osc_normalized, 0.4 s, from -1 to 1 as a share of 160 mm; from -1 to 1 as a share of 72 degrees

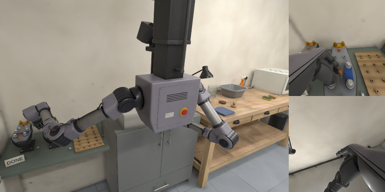R 237 -423 385, 2 -73 68, 82 40 41, 96, tips 15 -12 123, 26 105 124, 5 106 125, -16 106 122, -40 102 103. L 527 585 186, 3 -46 -89, -95 -30 12, 2, tips 15 -34 124, 21 -58 126, 5 -44 66, -12 -42 59, -28 -39 53. Base. Camera -663 490 813, 83 -45 -34, -47 -88 3

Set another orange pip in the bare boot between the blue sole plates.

[0.000, 0.000, 0.000, 0.000, 0.000, 0.000, -1.00, 0.000, 0.000, 0.000, 0.000, 0.000, 0.000, 0.000, 0.000, 0.000, 0.000, 0.000, 0.000, 0.000, 0.000, 0.000, 0.001, 0.001, -0.025, 0.000, 0.000, 0.000, 1.00, 0.000, 0.000, 0.000, 0.000, 0.000, 0.000, 0.000, 0.000, 0.000, 0.000, 0.000, 0.000, 0.000, 0.000, 0.000, 0.000, 0.000, 0.000]
